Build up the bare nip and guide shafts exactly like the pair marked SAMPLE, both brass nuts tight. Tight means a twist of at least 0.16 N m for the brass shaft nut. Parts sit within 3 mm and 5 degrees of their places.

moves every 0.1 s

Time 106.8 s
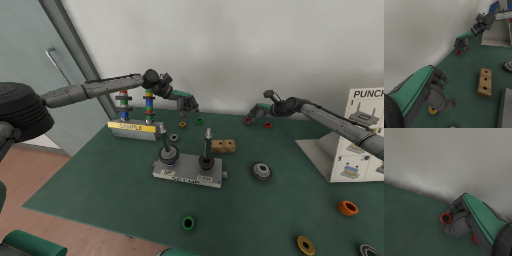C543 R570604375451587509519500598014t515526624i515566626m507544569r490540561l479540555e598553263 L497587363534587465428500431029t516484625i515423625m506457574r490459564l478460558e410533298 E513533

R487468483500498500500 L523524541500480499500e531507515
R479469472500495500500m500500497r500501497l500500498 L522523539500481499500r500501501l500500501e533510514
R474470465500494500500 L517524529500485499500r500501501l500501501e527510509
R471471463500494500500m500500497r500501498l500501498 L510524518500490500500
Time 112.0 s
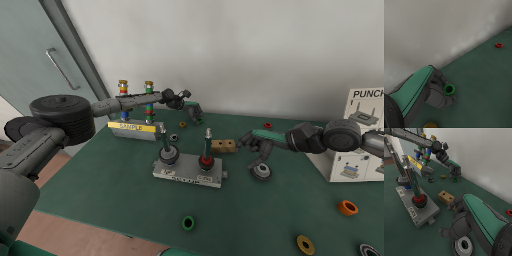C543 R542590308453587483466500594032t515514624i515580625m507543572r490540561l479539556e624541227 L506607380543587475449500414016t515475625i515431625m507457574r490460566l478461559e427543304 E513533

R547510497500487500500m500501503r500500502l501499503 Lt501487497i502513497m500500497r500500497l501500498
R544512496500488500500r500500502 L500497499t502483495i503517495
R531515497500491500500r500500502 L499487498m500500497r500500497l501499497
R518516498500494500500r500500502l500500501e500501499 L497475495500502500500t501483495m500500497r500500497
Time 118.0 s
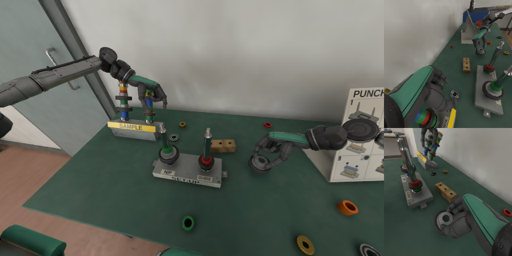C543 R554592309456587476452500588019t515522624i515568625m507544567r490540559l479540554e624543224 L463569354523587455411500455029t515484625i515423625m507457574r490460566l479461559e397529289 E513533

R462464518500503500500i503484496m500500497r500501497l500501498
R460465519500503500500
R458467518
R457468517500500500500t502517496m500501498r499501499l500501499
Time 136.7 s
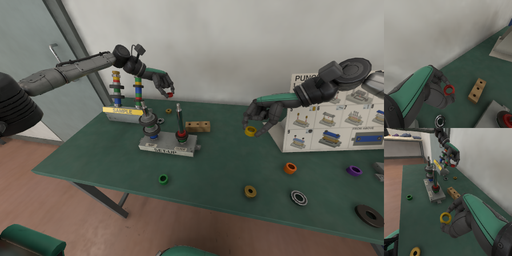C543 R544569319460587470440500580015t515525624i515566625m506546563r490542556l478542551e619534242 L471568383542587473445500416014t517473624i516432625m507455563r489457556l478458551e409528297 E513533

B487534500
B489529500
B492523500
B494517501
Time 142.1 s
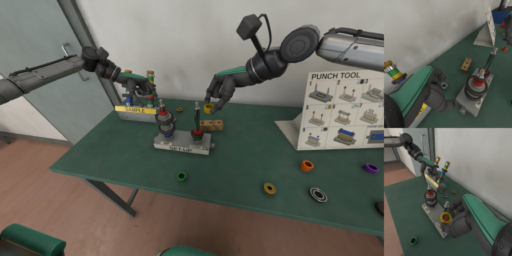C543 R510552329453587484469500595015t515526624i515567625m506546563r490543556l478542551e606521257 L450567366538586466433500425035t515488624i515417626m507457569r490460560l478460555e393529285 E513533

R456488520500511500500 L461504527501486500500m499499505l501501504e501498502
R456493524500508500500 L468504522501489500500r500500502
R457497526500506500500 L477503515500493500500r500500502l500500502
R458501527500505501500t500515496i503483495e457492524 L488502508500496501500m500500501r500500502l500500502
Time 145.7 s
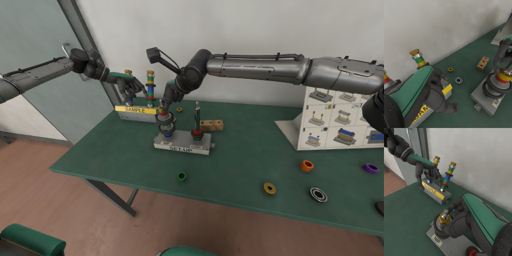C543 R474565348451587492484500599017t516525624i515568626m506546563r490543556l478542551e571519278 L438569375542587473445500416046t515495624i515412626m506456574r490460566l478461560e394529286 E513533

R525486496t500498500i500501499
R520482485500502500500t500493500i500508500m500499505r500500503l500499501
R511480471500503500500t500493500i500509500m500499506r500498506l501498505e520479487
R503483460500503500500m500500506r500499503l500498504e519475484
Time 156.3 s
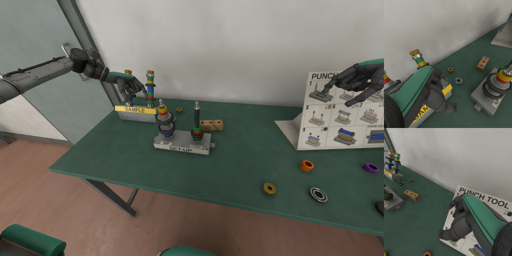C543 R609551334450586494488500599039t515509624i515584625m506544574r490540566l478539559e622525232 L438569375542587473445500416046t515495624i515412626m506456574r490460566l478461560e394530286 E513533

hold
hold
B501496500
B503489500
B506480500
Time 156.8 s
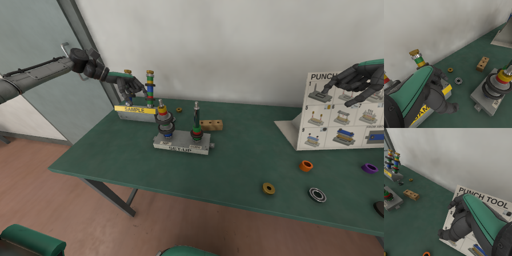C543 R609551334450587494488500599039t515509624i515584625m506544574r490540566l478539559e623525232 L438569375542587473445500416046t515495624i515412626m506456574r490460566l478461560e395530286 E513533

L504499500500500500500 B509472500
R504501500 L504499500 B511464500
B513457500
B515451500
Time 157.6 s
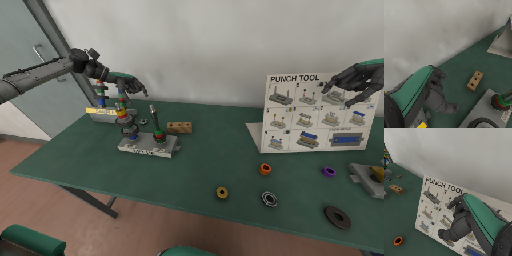C543 R609551334450587494488500599039t515509624i515584625m506544574r490540566l478539559e622525232 L438569375542586473445500416046t515495624i515412626m506456574r490460566l478461560e394530286 E513533

B522432500
B522430500
B521430500
B521431500
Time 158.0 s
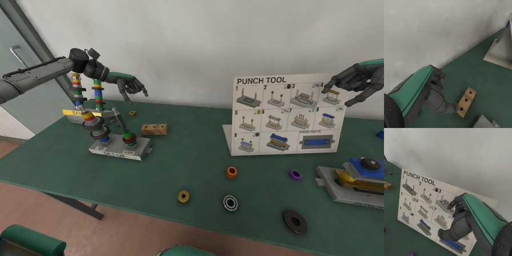C543 R609551334450586494488500599039t515509624i515584625m506544574r490540566l478539559e622525232 L438569375542587473445500416046t515495624i515412626m506456574r490460566l478461560e394530285 E513533

B520433500
B520435500
B519439500
B518444500
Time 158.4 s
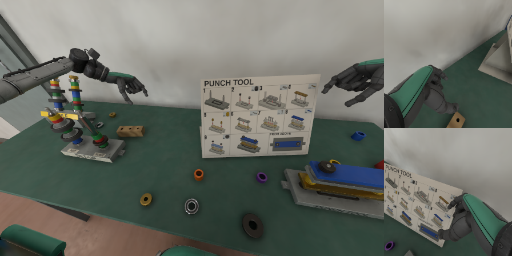C543 R609551334450586494488500599039t515509624i515584625m506544574r490540566l478539559e621525232 L438568375542587473445500416046t515495624i515412626m506456574r490460566l478461560e393530286 E513533

B515450500
B513456500
B511462500
B510469500
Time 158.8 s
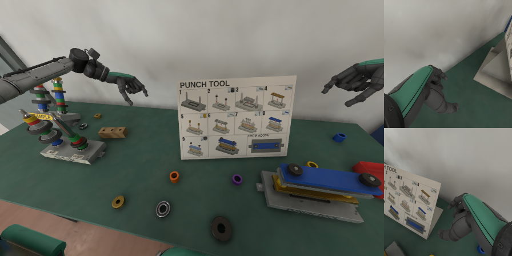C543 R609551334450586494488500599039t515509624i515584625m506544574r490540566l478539559e623525232 L438568375542587473445500416046t515495624i515412626m506456574r490460566l478461560e395530286 E513533

B507477500
B505486500
B502494500
hold
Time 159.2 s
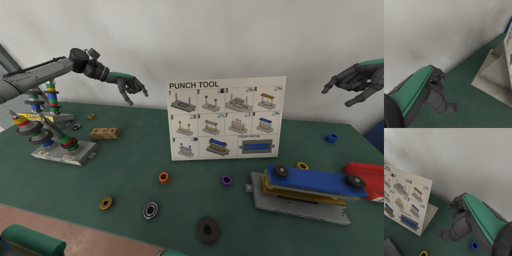C543 R609551334450586494488500599039t515509624i515584625m506544574r490540566l478539559e621525232 L438568375542587473445500416046t515495624i515412626m506456574r490460566l478461560e393530286 E513533

hold
hold
hold
hold
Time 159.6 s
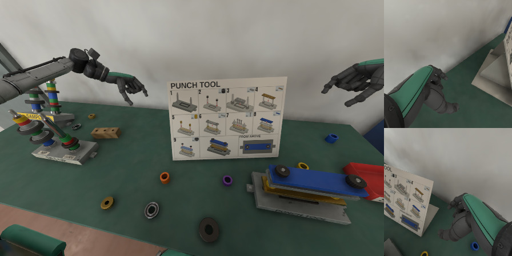C543 R609551334450587494488500599039t515509624i515584625m506544574r490540566l478539559e622525232 L438569375542587473445500416046t515495624i515412626m506456574r490460566l478461560e394530286 E513533

hold
hold
R509509501500505500500t500502500i500497500 L506502488500505500500
R521521503500510500500t500505500i500495500 L514504475500509500500
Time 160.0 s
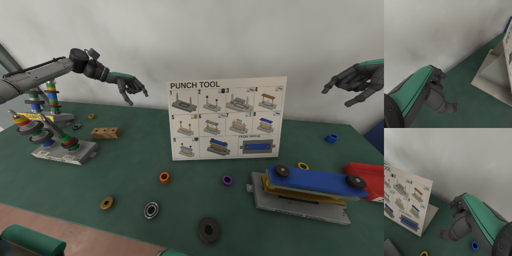C543 R610552334450587496491500600039t515510624i515583625m506544574r490540566l478539559e622525231 L439569373541587472443500418046t515495624i515412626m506456574r490460566l478461560e393530285 E513533

R531532504500515500500i500495500 L521506463500513500500
R536536505500517500500t500504500i500496500 L524506457500515500500
R538539506500518500500t499500500i500499500 L526507454500516500500
R538539507500519500500t500505500i500494500m500500499r500500499 L526507454500516500500
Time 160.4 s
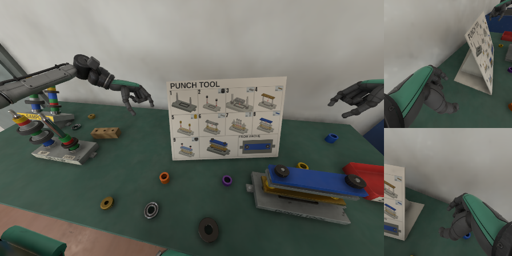C543 R622565337450586505510500599032t515514624i515578625m506544574r490540566l478539559e623530229 L447571358536587465430500429046t515495624i515412626m506456574r490460566l478461560e387532278 E513533

R538539507500519500500t500501500i500499500m499500500r500500501 L527507454500517500500
R537539507500519500500t500504500i500496500r500500501e499507501 L528506454499518500500
R537540506500519499500t500499500i500502500m500500501 L529505455499516499500
R535539506500517499500t500499500 L529505456499513499500
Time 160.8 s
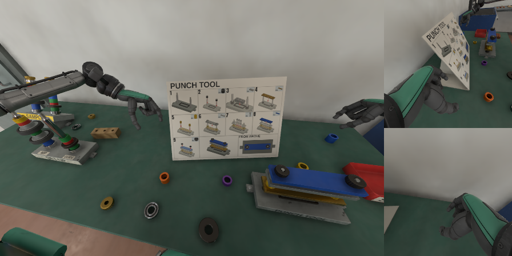C543 R638582340453586518537501593027t515517624i515575625m506544574r490540566l478539559e623534230 L458574339526587458415500448046t515495624i515412626m506456574r490460566l478461560e384533274 E513533

R525535504500513499500t500499500 L529504456500511500500e496499494
R513528503501508500500 L530504455500510500500e497497495
R505516501 L531504456500509500500
R501505501500501499500 L531506456499509500500
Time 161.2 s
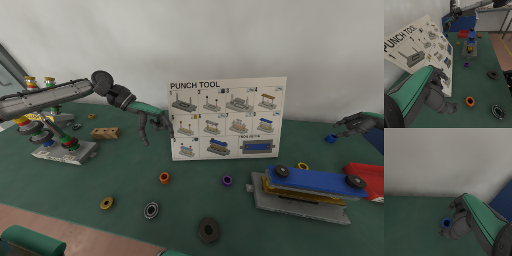C543 R647595341457586526551500586029t515516624i515577625m506544575r490540566l478539559e622538233 L470576320519587454408500462046t515495624i515412626m506456574r490460566l478461560e383533272 E513533

L530507456499510499500
R499499500 L530509457500511499500
L530512457500513500500
L530513457500514500500
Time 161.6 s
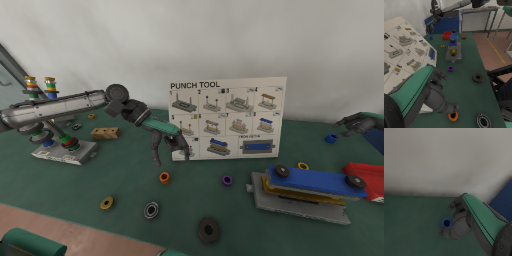C543 R647596341458587526551500586029t515516624i515577625m506544575r490540566l478539559e622538233 L483580302512587452403500476046t515495624i515412626m506456574r490460566l478461560e385533275 E513533

L529515458500514500500e515500520
L528516458500513500500e518499522
L528517458500513500500e521501524
R500500500 L528519458499513499500e525505526
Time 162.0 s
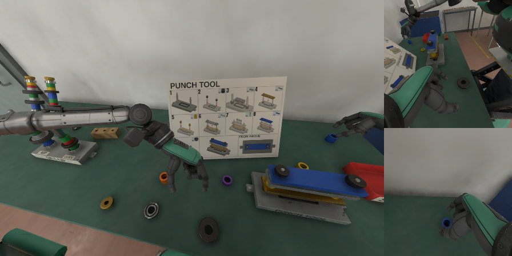C543 R647596341458587525551500586029t515516624i515577625m506544575r490540566l478539559e622538233 L496588282500587450400499499046t515495624i515412626m506456574r490460566l478461560e392534285 E513533

L528519459500513499500
L526521462500513500500
L519521472500510500500
L510521484500505499500
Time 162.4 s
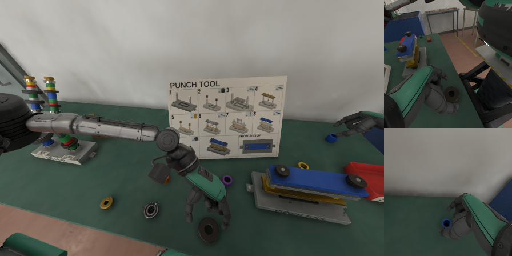C543 R647595341458587526551500586029t515516624i515577625m506544575r490540566l478539559e622538232 L506596266491586451402499517046t515495624i515412626m506456574r490460566l478461560e405536295 E513533

L504514494500502499500
hold
L500500500
hold
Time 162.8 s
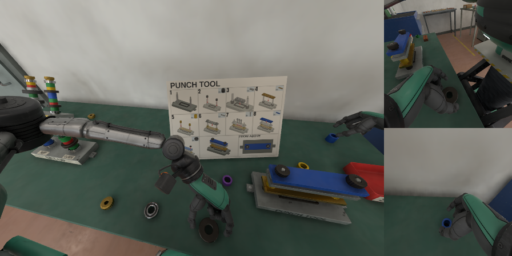C543 R647595341458587526551500586029t515516624i515577625m506544575r490540566l478539559e622538232 L508600264490586451402500519046t515495624i515412626m506456574r490460566l478461560e408538296 E513533

R501502499t500503500i499498500 L500501500t499497500
R502510498t500505500i499496500 L500508501t499495500i500502500
R504519497500500501500t500505500i500495500 L500515501
R503523498t500505500i500495500 L500517501t500496500i500502500e502505501
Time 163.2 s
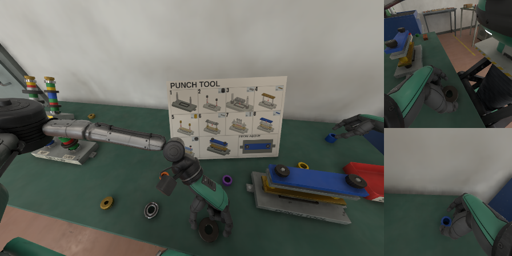C543 R648599341457587525551500586024t515520624i515574625m506544575r490540566l478539559e622540233 L508603265490586451402500519041t515491624i515413626m506456574r490460566l478461560e408540297 E513533

R502521499t500504500i500495500 L500515501t500496500i500503500e503503501
R500512500t500504500i500495500 L500509500t500496500
Rt500504500i500495500 Lt500497500i500503500
Rt500504500i500495500 Lt500502500i500503500
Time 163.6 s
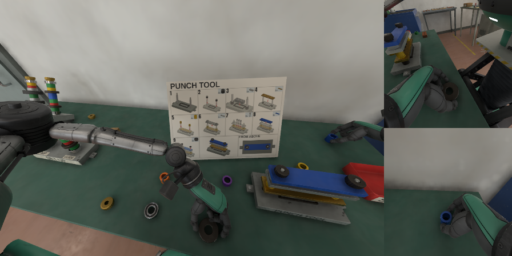C543 R649606341457586525551500586017t515524625i515568625m506544575r490540566l478539559e621543235 L508608265490586451402500519037t515488624i515416626m506456574r490460566l478461560e409542297 E513533

Rt500502499i500497499 Li500503500
Rt500509498i501491498m500500498r500500498l501500499 L500500500i500503500
Rt501515496i502486496m500500497r500500497l501500497 Li500504500
Rt502517495i503484495m500500497r500500497 Li500505500
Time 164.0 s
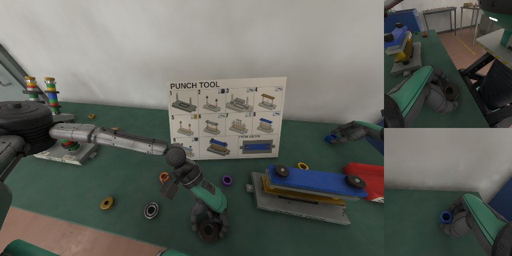C543 R649606341457587525551500586014t515526624i515567625m506544572r490540564l479539557e621543235 L508608265490587451402500519036t515490624i515421626m506456574r490460566l478461560e409542297 E513533

Rt502518495i503483495m500500497r500500497l501500497 Li500506500
Rm500500497r500500497 Li500503500
R500498500t502517496m500500497r500500497l501501498 L499498501t500495500i500505499r500500499l500500499
R498487499m500500497r500500497l500500498 L498486503500499500500t501488499i501511498m500500497r500500497l500500497
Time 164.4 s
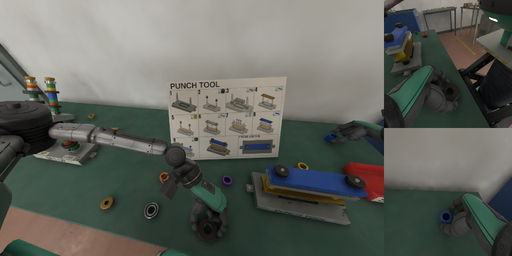C543 R648605341457587525551500586014t515526624i516566625m506544569r490540561l479539554e621543235 L507607265490586451402500519034t515489624i515424626m506456574r490460566l478461559e409541297 E513533

R493476498 L497474507500498500500t501482498i502517496l501500497
R479471495500497500500m500500497r500501497l500500498 L491469519500493500500t501482497i502517496m500500497r500500497
R466474493500493500500 L484470532500488500500t501486497i501513497m500500497r500500497l501499498
R458477492500492500500m500500497l500501499e506485479 L481472540500485500500t499505502i498492503m500500503r500500503l500500503
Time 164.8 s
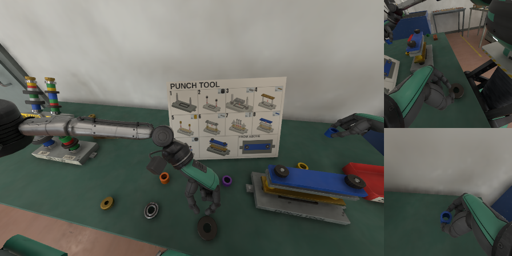C543 R641595339456587524547500588014t515526624i516566625m506544566r491540558l479539552e623537228 L504596273496587450400500509005t516470622i517443622m506456570r490460562l479460556e401537292 E513533

R471486494500494500500r499501499l500501499 L487483527500490500500t499504503i498494504
R489494497 L495494510t499502502i499496503m500500504l500501503
Rm500501498r500501499l500501499 Lt500495500i500503500
Lt500493500i500506500
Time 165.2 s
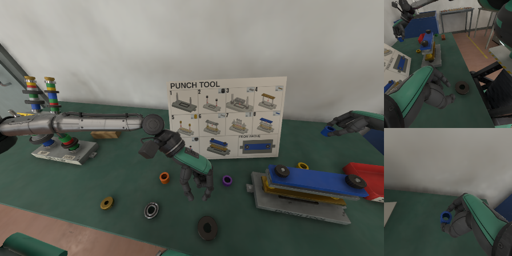C543 R633592337455587521543500590014t515526624i516566625m506545563r490542557l478541551e624535225 L501591280500587450400500500009t515471624i516438625m506457574r490460566l479461560e396535288 E513533

Lt500494500i500505500
Rt503517495r499501499l500501500 Lt500496500i501505500
Lt500496500i501506500
Lt500496500
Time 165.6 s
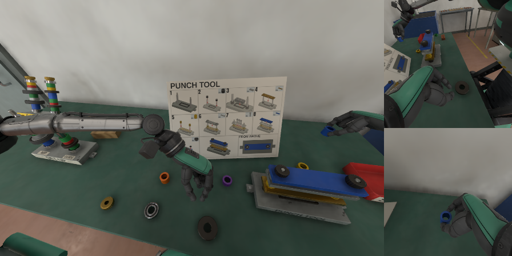C543 R633591338455587521543500590014t516526624i516567625m506545562r490542556l478542551e625535225 L501591280500587450400500501000t515465624i516444626m506457574r490460566l479461560e396535288 E513533

Lt500496500i501505500
L500500499t500501500i500499500
L503503491500503500500t500507500i499489499
L507507481500507500500t500513500i498483499
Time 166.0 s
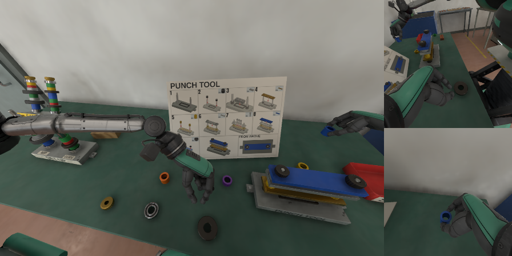C543 R633591338455587521543500590014t516526624i516567625m506545562r490542556l478542551e624535225 L502592278498587450400500503004t515468624i516441625m506456574r490460566l479461560e397536289 E513533

L511513472500511500500t500517500i499480500
L513517468500512500500t500518500i499481500
L511519474500509500500t500518500i500482500
L506519485500505500500t500514500i500487500
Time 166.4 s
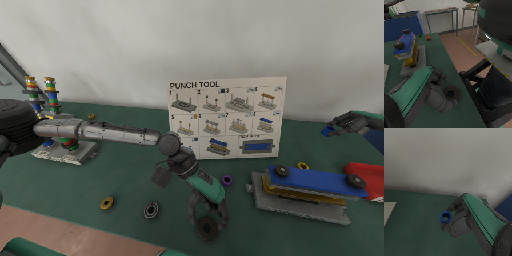C543 R633592338455587521543500590014t516526624i516567625m506545562r490542556l478542551e624535225 L506599267491587451401500517034t515487625i515419625m506456574r490460566l479461560e405539295 E513533

L502512494i500493500
hold
L500500500
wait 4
L499500501
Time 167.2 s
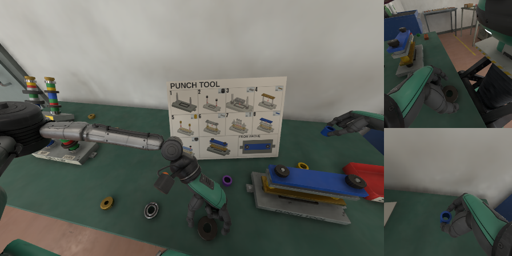C543 R633591338455587521543500590014t516526624i516567625m506545562r490542556l478542551e624535225 L507602266491587451402500519046t515495625i515412625m506456574r490460566l479461560e406541296 E513533

Le501495501
hold
hold
L500499499
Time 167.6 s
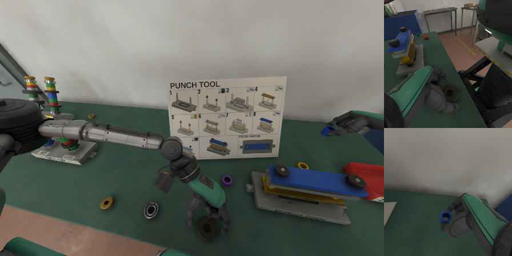C543 R633591337455586521543500590014t516526624i516567625m506545562r490542556l478542551e624535225 L506602266491587451402500519046t515495625i515412625m506456574r490460566l479461560e406539296 E513533

L500502499t500496500i500505500
L501509500
L502513501500501500500t500496500i500505500
L501513501t500496500i500505500
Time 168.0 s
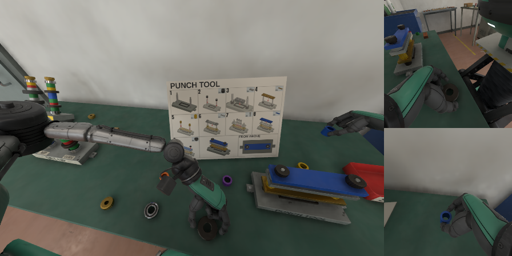C543 R633591337455587521543500590014t516526624i516567625m506545562r490542556l478542551e624535225 L507606266490587451402500519039t515491625i515417625m506456574r490460566l479461560e407541296 E513533

L500510500i500505500
Rt501517496r500501500 Lt500496500i500505500
Lt500496500i500505500
Li499500500
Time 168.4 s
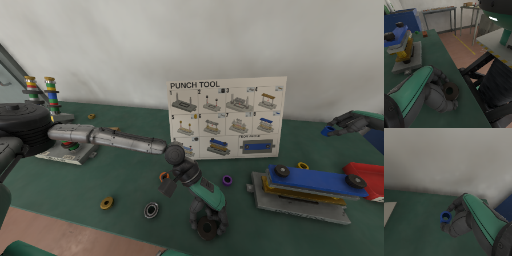C543 R633591338455586521543500590014t516526624i516566625m506545562r490543556l478542551e624535225 L507608266490587451402500519034t515488625i515422625m506456574r490460566l479461560e408542296 E513533

Lt500499500i500502500
Lt500492499i501508499m500500499r500500499l500500499
Lt501486498i502515497m500500497r500500497l501500497
Lt501483498i502517497
Lt501482498i502518497m500500497r500500497l501499497
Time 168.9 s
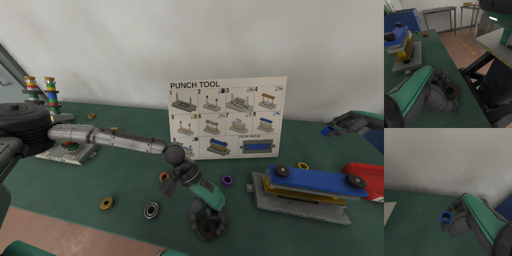C543 R633591337455586521543500590014t516526624i516566625m506545562r490543556l478542551e624535225 L507608266490587451402500519031t516487624i516424625m506456572r490460563l479461557e408542296 E513533

Lm500500497r500500497l501500497
Lm500500497l500500498
Lt501482497m500500497r500500497l500500498
L499494501
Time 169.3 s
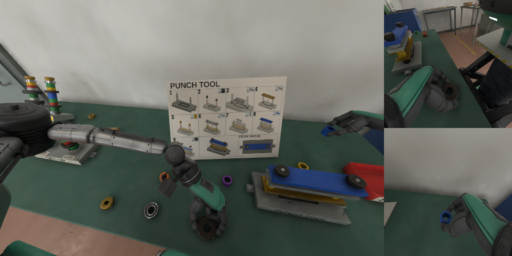C543 R633591337455586521543500590014t516526624i516566625m506545562r490543556l478542551e624535225 L507608266490587451402500519031t516486624i516424625m506456568r490460560l479461554e408542296 E513533

L498481503500499500500m500500497r500499497l500499498
L495471511500496500500
L489468525500491500500m500500497l500499498
L484470536500486500500m500499498r500499499
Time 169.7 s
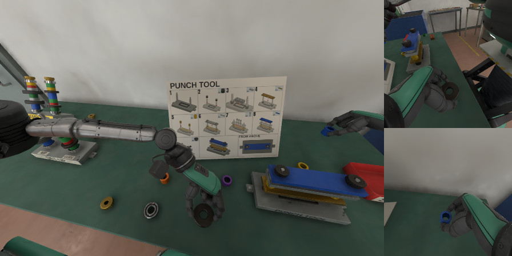C543 R633591338455586521543500590014t516526624i516566625m506545562r490543556l478542551e624535225 L504596273495587451401500510031t515486624i516424625m506456564r490459557l478459552e402538293 E513533

L481471542500484500500
L480472544500484500500e477488479
L480472544500484500500i501518496m500499499r499499499l500499499e480489480
L480472544500484500500e483491482
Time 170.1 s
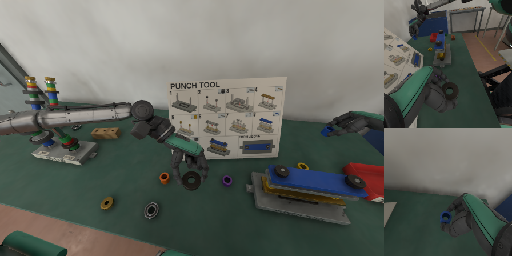C543 R633592338455586521543500590014t516526624i516566625m506545562r490543556l478542551e624535225 L497586290505587451401500489031t515486624i516424625m506455563r490458557l478459551e392534284 E513533

L480472544500484500500e487493485
L480472544500484500500
L480472543500484500500
L482475539500486500500
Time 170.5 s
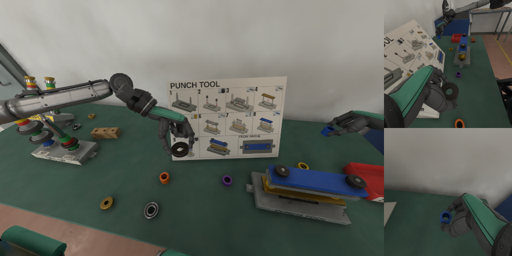C543 R633591337455586521543500590014t516526624i516566625m506545562r490543556l478542551e624535225 L488573310519587454407501464032t515486624i515424625m506455563r490458556l478458551e387532278 E513533

L486480531500489500500
L491486521500492501500
L496493510
L499498502500499500500
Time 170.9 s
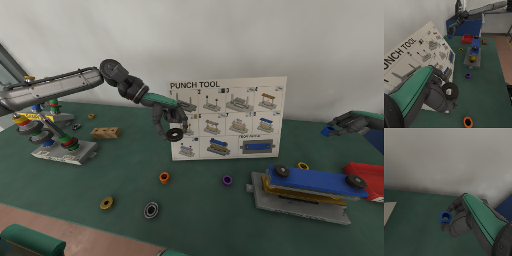C543 R633591337455587521543500590014t516526624i516566625m506545562r490543556l478542551e624535225 L485568318522587455411500455032t515486624i515424625m506455563r490458556l478458551e386531277 E513533

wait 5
L500500499
hold
hold
L500499500
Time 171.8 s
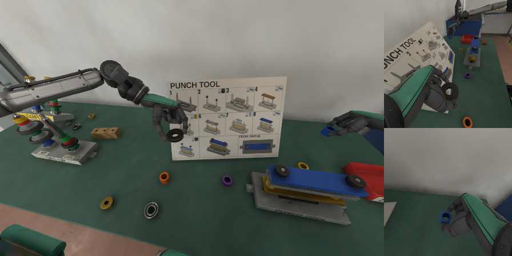C543 R633591338455587521543500590014t516526624i516566625m506545562r490543556l478542551e624535225 L485569318523586455411500455032t515486624i515424625m506455563r490458556l478458551e386531277 E513533

R499499499
R489494497500498500500
R477489495500496500500
R464483493500494500500
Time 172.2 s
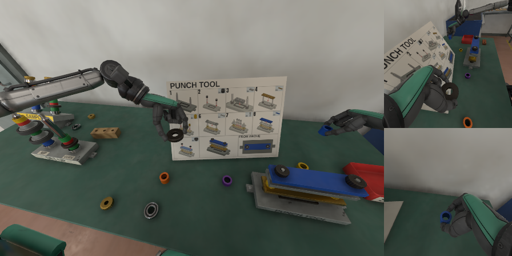C543 R627589336454587520539500592014t516526624i516566625m506545562r490543556l478542551e625534223 L485569318523586455411500455032t515486624i515424625m506455563r490458556l478458551e386531277 E513533

R457480491500492500500
R453478491500491500500
R453478490500491500500
R452478491500491500500
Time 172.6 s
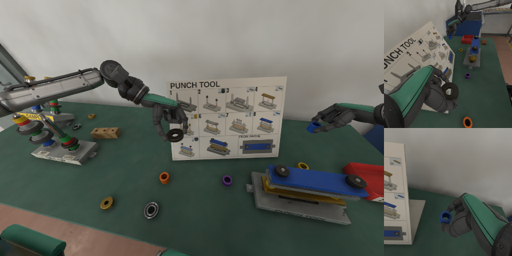C543 R610581333452587515529500596014t516526624i516566625m506545562r490543556l478542551e626532218 L485569318523586455411500455032t515486624i515424625m506455563r490458556l478458551e386531277 E513533

R453479490500492500500e500494498
R452478491500492500500e500492499
R452478490500491501500e499493503
R452480490499491501500e499495506
